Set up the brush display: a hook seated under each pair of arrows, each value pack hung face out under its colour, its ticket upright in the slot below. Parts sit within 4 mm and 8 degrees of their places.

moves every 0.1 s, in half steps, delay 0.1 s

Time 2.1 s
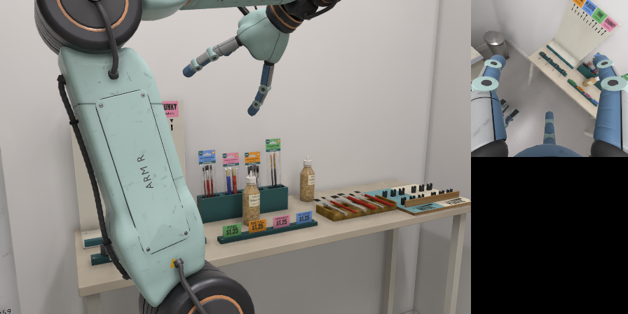C512 R495508432438559552571514569142t500418647i571541647m429541647e460490357

hold
R500494500
R500478500e501480498
R500466500e502460494
R499468504e500454492
R496482505e500470494
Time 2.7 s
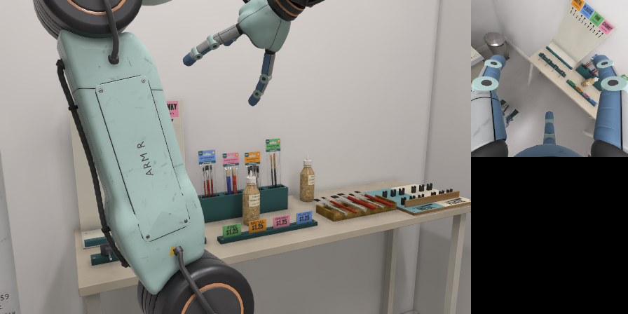C512 R495502432438559552571514569142t500418647i571541647m429541647e460484356

R501496498
hold
hold
R500498500
hold
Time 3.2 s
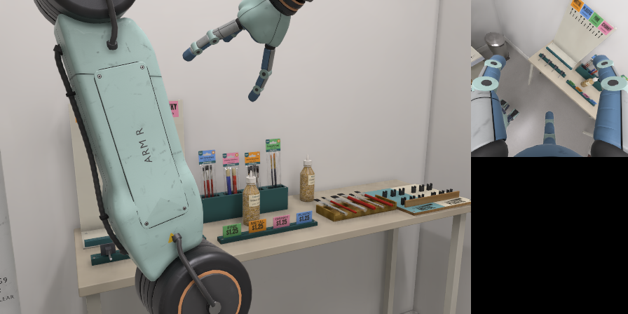C512 R495502432438559552571514569142t500418647i571541647m429541647e460482356

hold
B501498500
B502494500
R501500502 B504491500
B505488500
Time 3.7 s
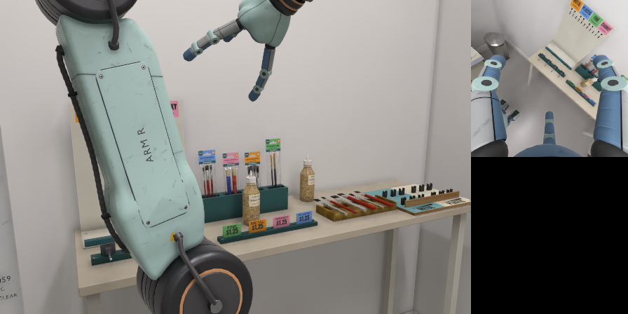C512 R496502434438559552571514569142t500418647i571541647m429541647e462482357

B506484500
B508481500
B509479500
B510476501
B511473501
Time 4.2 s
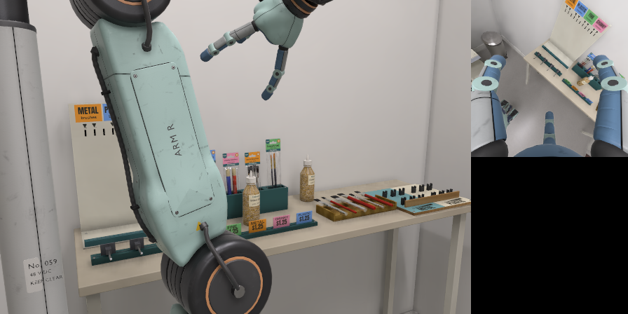C512 R504502444438559552571514569142t500418647i571541647m429541647e469482366

B511471500
B512469500
B513468500
B515465500
B515464500
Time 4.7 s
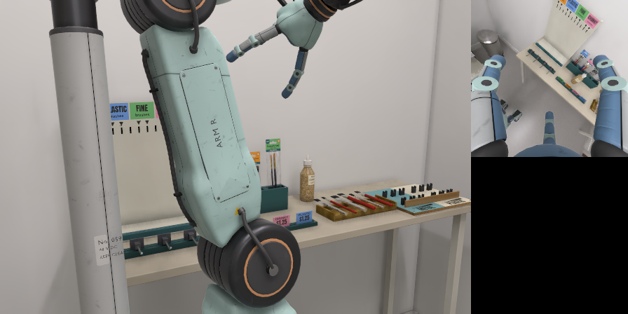C512 R516502457438559552571514569142t500418647i571541647m429541647e481482380

B515463501
B515462501
B516461500
B516461500
B516461500
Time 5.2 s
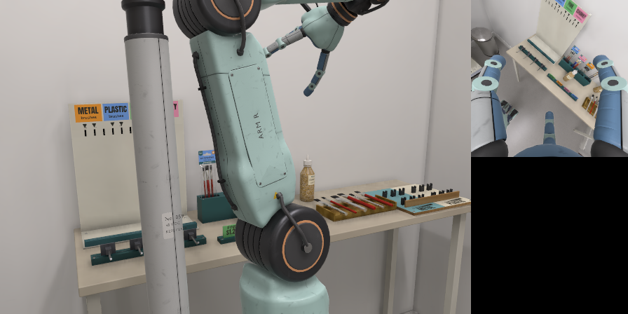C512 R532502476438559551571514569142t500418647i571541647m429541647e496482397

B516461501
B515462501
B515462500
B515464500
B514465500
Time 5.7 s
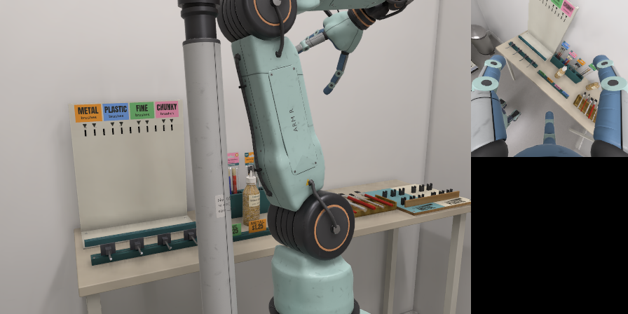C512 R545502491438559551571514569142t500418647i571541647m429541647e510482414

B513467500
B513469500
B512471501
B511473501
B510475500
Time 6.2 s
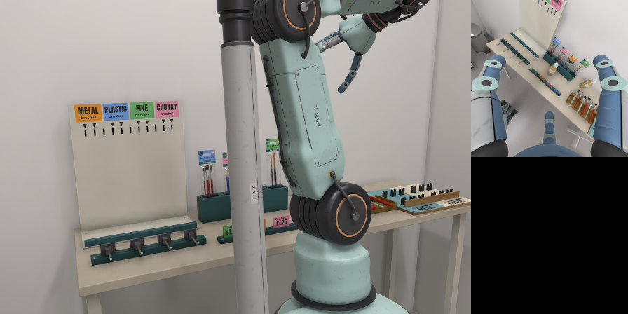C512 R556502505438559551570514570142t500418647i571541647m429541647e522482428

B509478500
B508481500
B507484500
B505487500
B504490500
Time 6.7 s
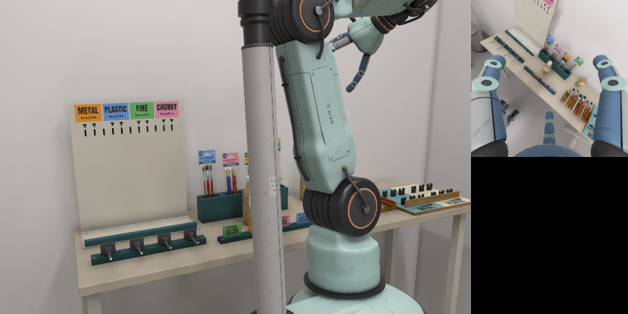C512 R564502514438559551570514570142t500418647i571541647m429541647e529482437

B503493500
hold
hold
hold
hold
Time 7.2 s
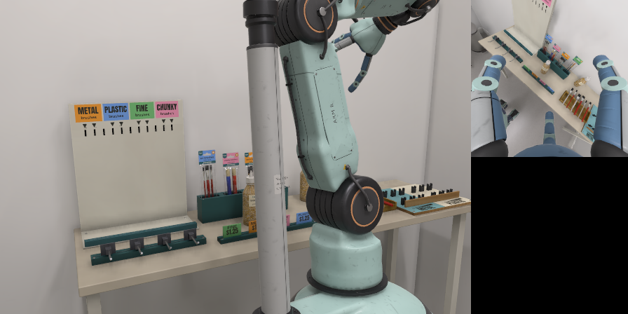C512 R564502515438559551570514570142t500418647i571541647m429541647e530482438

hold
hold
hold
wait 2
R499506502498498499500
R499516502497496497500
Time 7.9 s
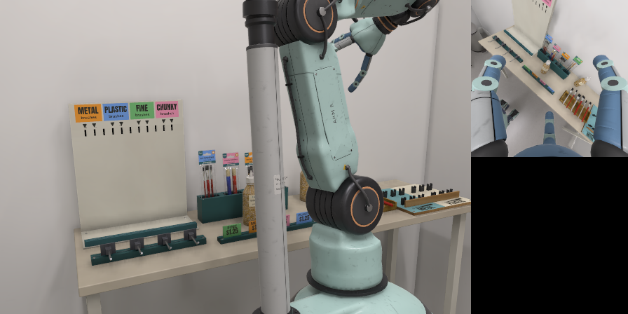C512 R564502515438559551570514570142t500418647i571541647m429541647e531482438

R497526503493494494500
R496534505492492493500
R496542505488490490500
R495554503487486486500
R493562502486482483500
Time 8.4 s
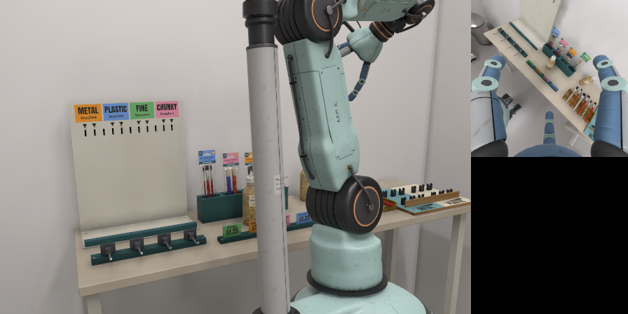C512 R563513515439569539565515575142t500418647i571541647m429541647e534482437

R491570502483478480500
R492576500482474478500
R490582497483468474500
R491586495484464470500
R492588493482458468500
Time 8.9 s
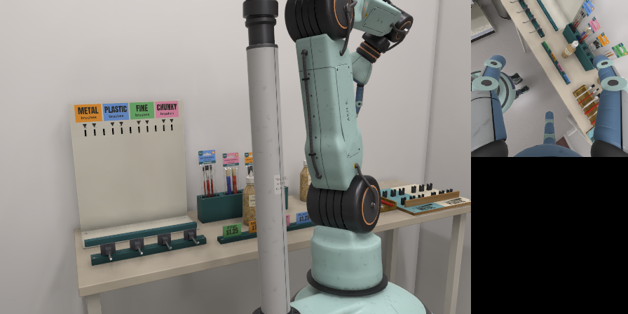C512 R561533515447584514548516586142t500418647i571541647m429541647e541480437

R496584493486452464500
R498584493486446463500
R499580496489440461500
R500576500491434460500
R500570508495428461500
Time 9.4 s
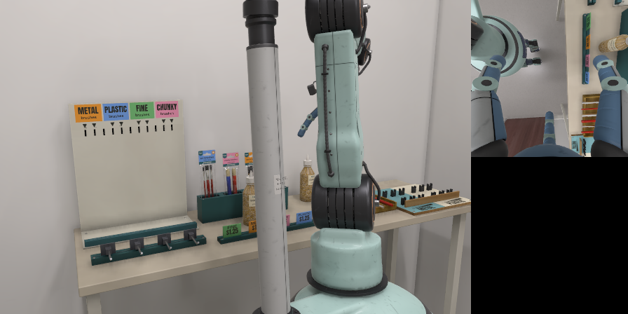C512 R561556512481597483505518598142t500418647i571541647m429541647e548479441

R497564518497422462500
R490556526499418462500
R483548537500412465500
R470542545501408467500
R456538551503406468500
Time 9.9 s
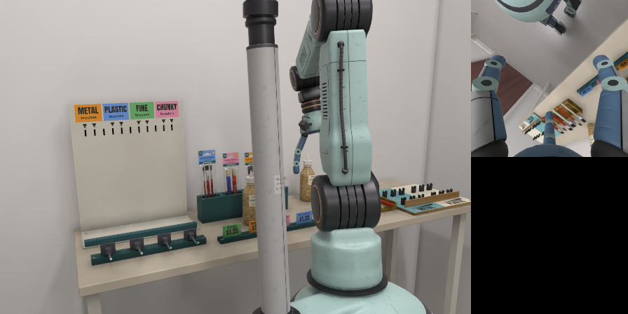C512 R559573521534593488436532570142t500418647i571541647m429541647e550480449

R441530558505402468500
R426524561509394471500
R405520560509388471500
R383516549508388473500
R367514534507390475500
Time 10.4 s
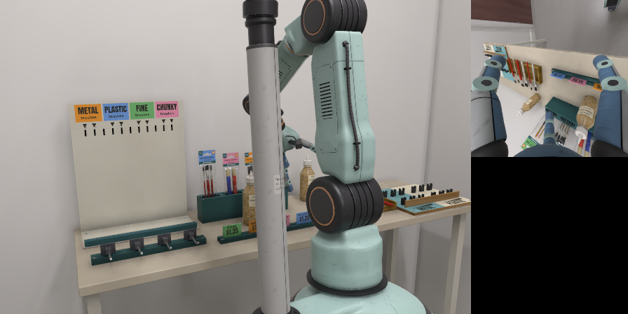C512 R540579537549581533415552499142t500418647i571541647m429541647e547480454

R358514514507394477500
R354516494504398478500
R357516474504404480500
R366518458503410482500
R378518447503418484500
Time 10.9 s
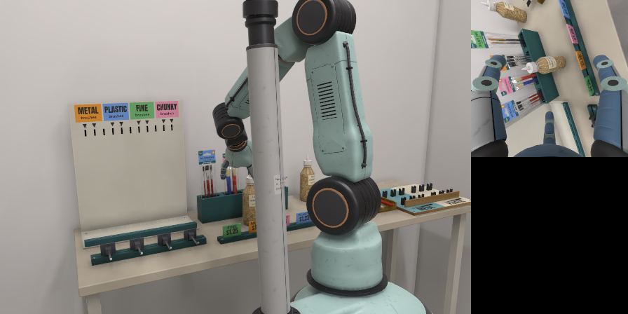C512 R499583537514571569463568437142t500418647i571541647m429541647e543481455

R393518439502426486500
R408516437501434488500
R426514440503446490500
R444512448502456492500
R459510456500466492500
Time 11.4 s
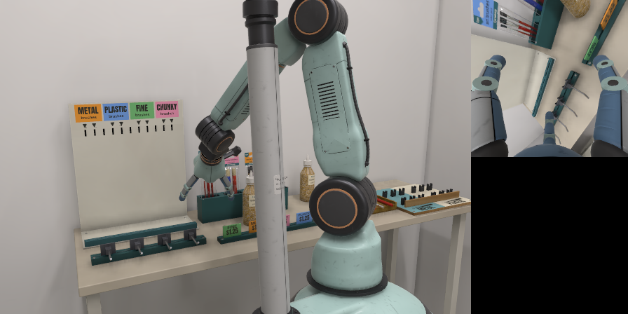C512 R472588521480570568516571432142t500418647i571541647m429541647e541481454

R474508469500476494500
R484506483501486498500
R495502494
hold
hold
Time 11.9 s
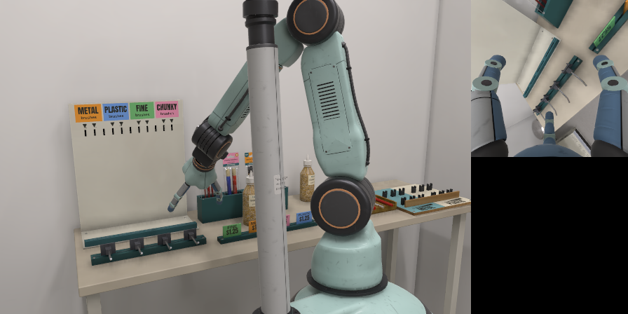C512 R467589515471571565529571436142t500418647i571541647m429541647e540481454

R500500500
Rt500504500i498499499m502499499
Rt500505501i492496502m508496502
Rt500527507i482489505m518489505
Rt500527506i482489504m518489504
Rt500527504i482489503m518489503
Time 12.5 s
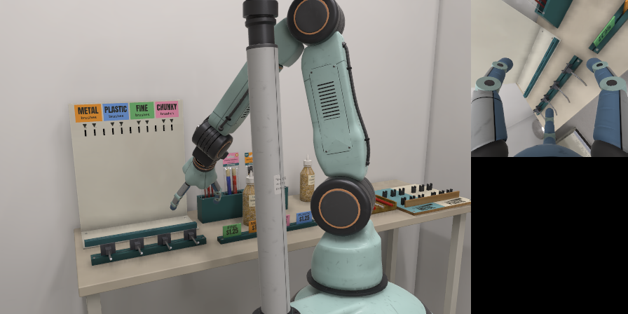C512 R467589515471571565529571436103t500445653i553530651m447530651e540481454

Rt500532498i481490501m519490501
Rt500533494i481490500m519490500
Rt500533490i482490499m518490499
Rt500531485i483490497m517490497
Rt500528482i487492496m513492496
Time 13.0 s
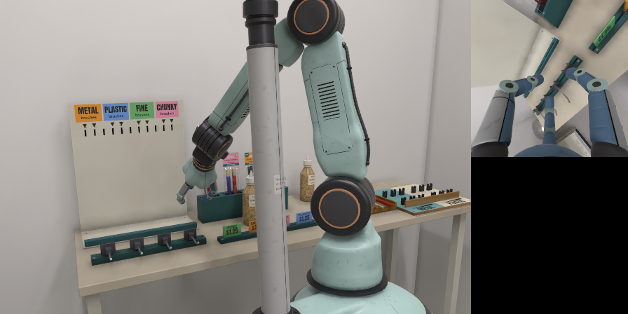C512 R467589515471571565529571436035t500490643i529517650m471517650e540481454

Rt500525479i491494496m509494496
Rt500520481
Rt500516483i498499499m502499499
R500502500t500514480
R500520500t500509485
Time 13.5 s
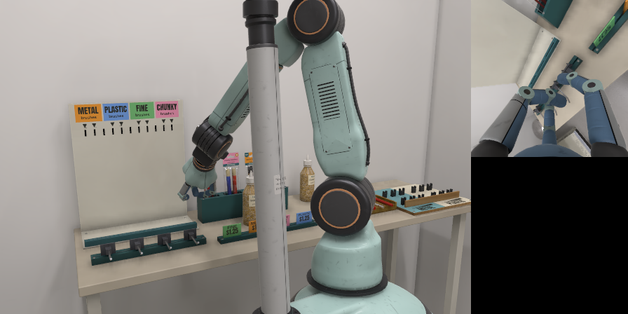C512 R467590515471571565529571436032t500526609i520512647m480512647e540481454

R500544500500498500500
R497568503t500501494
R496582505t500500497
R495580509
R495570509
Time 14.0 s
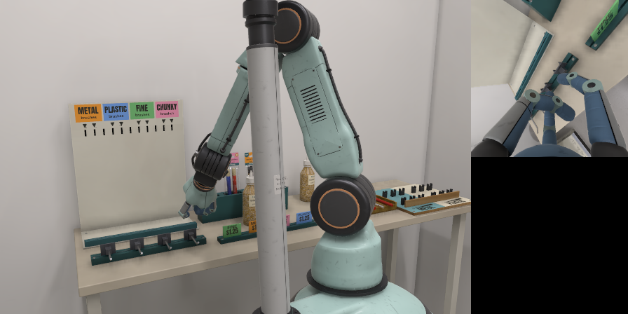C512 R466607516471571565529571436034t500528601i520512647m480512647e524487462

R495550509499500502500t500500501
R498536508
R499518504
R499506502
hold
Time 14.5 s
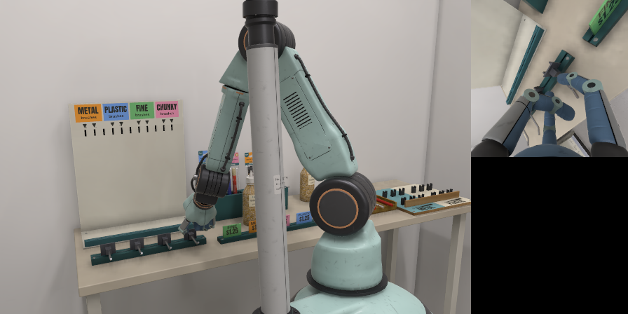C512 R465616518470571564529571435034t500528602i520512647m480512647e516491466

hold
hold
R497512510
R493526523
R488536532
R488538534
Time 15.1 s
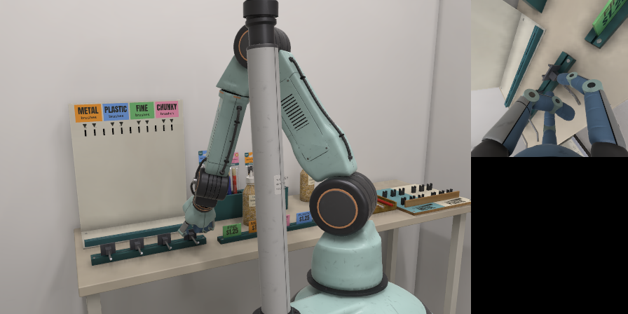C512 R464620522471571564529571435034t500528602i520512647m480512647e512495470

R490530526
R495518515
R496508505
R499502502
hold
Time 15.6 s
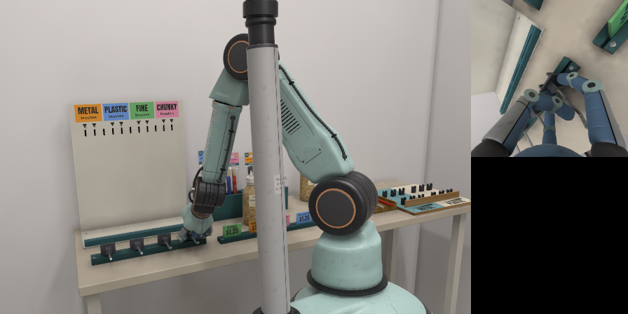C512 R462625526470571564529571435034t500528602i520512647m480512647e508498474

hold
Ri492495500m508495500
Ri485491493m515491493
Ri484491492m516491492
Ri485491491m516491491
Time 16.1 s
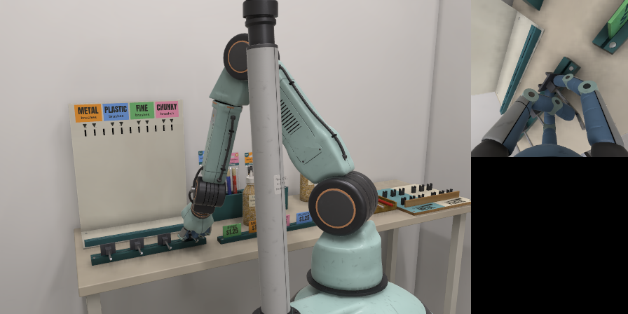C512 R463625526470571564529571435022t500528602i513506644m486506644e508498474

Ri484493490m516493490
Ri483495490m517495490
Rm516497491
R499500502t500500499i483496491
Rt500500497
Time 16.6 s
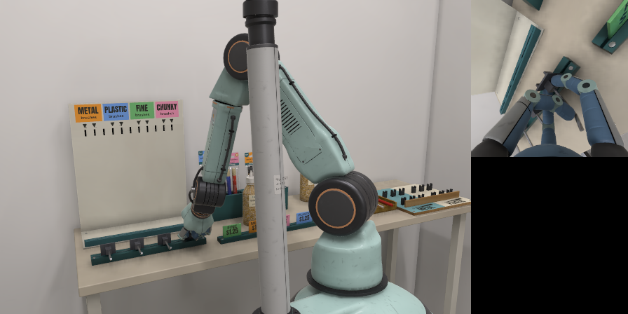C512 R463625525470571564529571435021t500528600i513504644m487504644e508498474

hold
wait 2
R499488502
R498472501
R497454503
R497442510
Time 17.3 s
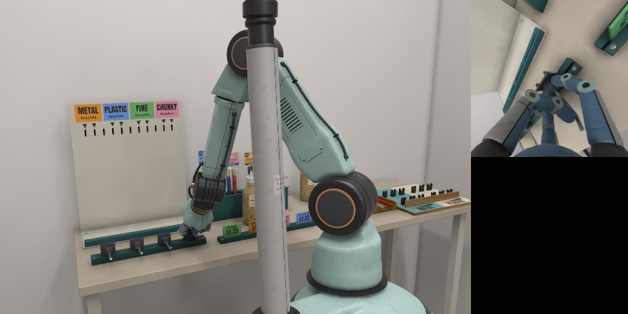C512 R462620526470571564529571435021t500528599i513504644m487503643e512495472

R493428523
R486418533
R481414544502500499500
R479416550
R478418552502500499500
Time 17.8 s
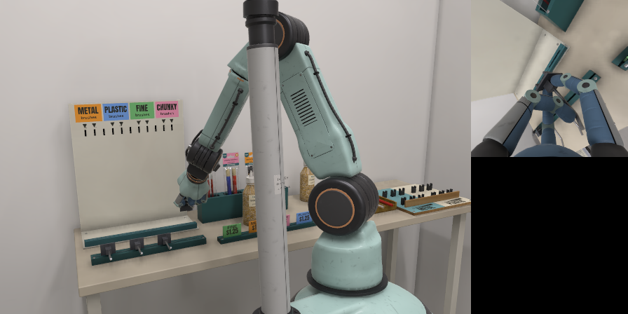C512 R458598536471570565529571436021t500528599i513503644m487503643e525487466

R478418552504500501500
R478416554
R480420553502500499500
R478416552502500499500
R478416552504500499500
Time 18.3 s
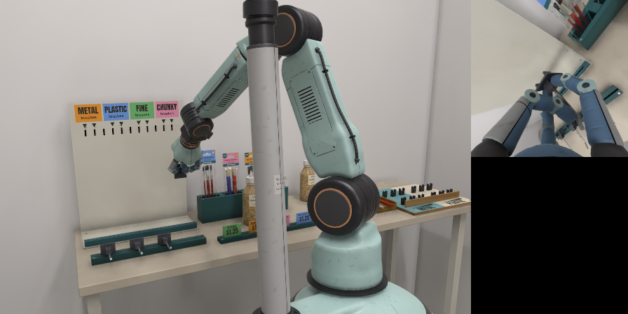C512 R452573552471569567529573438021t500528599i513503644m487503643e530486465

R478418552
R478422554
R474432559502500501500
R472444565
R474460561
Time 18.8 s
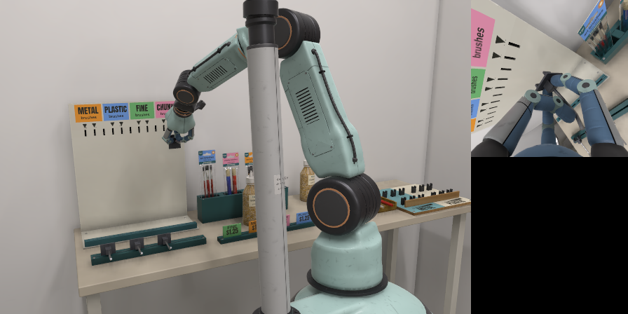C512 R445555568471568568529574439021t500528599i513503644m487503643e527488469

R476474553
R482484539
R488492526
R495496511
R499498504
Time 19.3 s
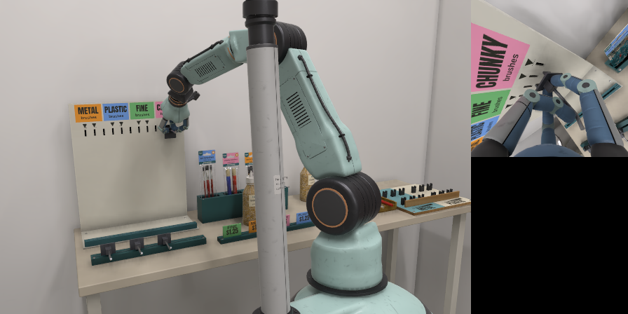C512 R442552576471568568529574439021t500528599i513503644m487503643e523491475

hold
hold
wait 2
R499500504
R496500507498500499500
R495502509496500499500
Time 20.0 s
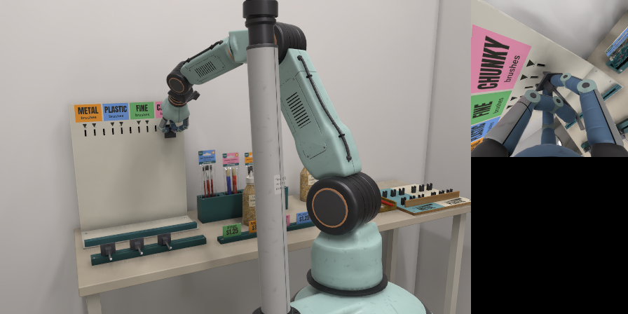C512 R442552576471567568529574439021t500528599i513503644m487503643e522492476

R497502512497500497500
R497500512497502497500
R495500509
R495502509
R497502510
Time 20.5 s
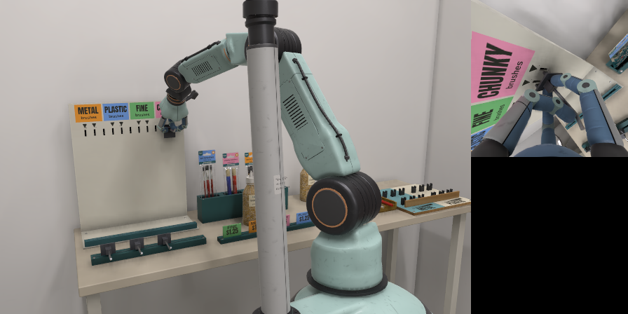C512 R440552579473570566529572437021t500528599i513503644m487503643e520494478

R497500510
R495498509
R495498509
R495500509
R498506506
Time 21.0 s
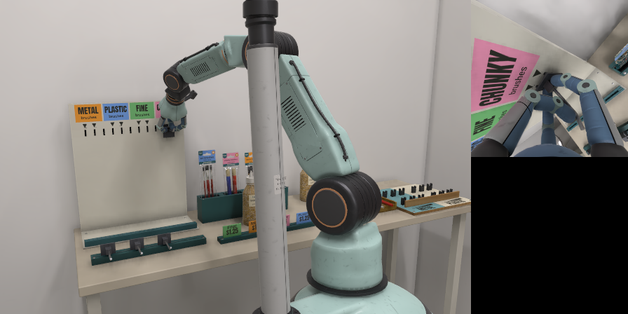C512 R439552582473570566529572437021t500528599i513503644m487503643e518496480

R499510502
R500510500
R500510500
R500510500
hold
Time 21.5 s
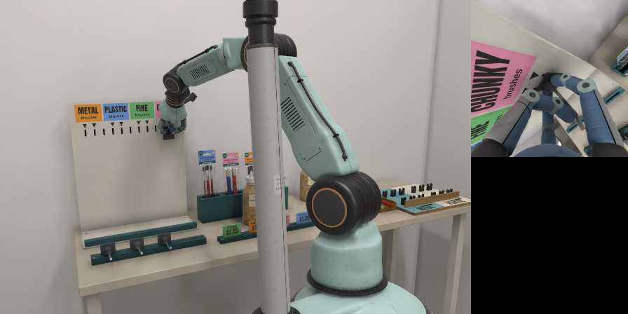C512 R439555582473570566529572437021t500528599i513503644m487503643e518496481

R501502496
R502500494
R501500496498500499500
hold
hold
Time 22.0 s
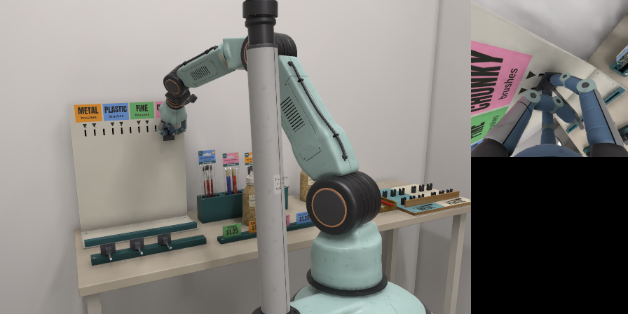C512 R439555582473570566530571436020t500528599i513502643m487502643e518496481

Rt500500502i491500495m508500496
Ri507504499m493504499
Rt500500503
Ri507505499m493505499
Ri509507501m491507501
